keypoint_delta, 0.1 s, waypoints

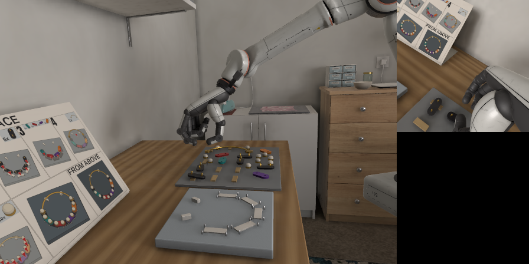R -4 243 889, -3 98 -20, -99 0 11, 13, tips 24 42 155, 25 91 156, 9 62 106, -14 57 94, -30 55 85. Base. Camera 334, -1 22 98, 100 6 0

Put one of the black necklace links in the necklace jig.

R501517500504501500495501501t500500500i500500500m500500500r500500500l500500500 B500501500
